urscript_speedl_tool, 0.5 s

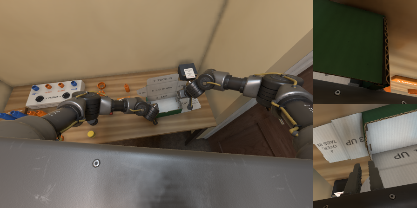R 170 722 440, -9 93 37, -98 -1 -21, 16. L -57 805 408, -13 80 58, -98 1 -22, 9. Base. Head 4 62. Camera 833, 0 88 47, 100 0 0

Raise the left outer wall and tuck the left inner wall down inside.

speedl(in_tool([0.043, -0.085, 0.024, -0.03, 0.36, 0.01]), a=5) # right
rq_move(254) # right
speedl(in_tool([0.022, 0.147, -0.019, 0.01, 0.00, 0.00]), a=5) # left
rq_move(255) # left
set_base([0.000, 0.000, -0.002])
set_head([0.00, 0.00])
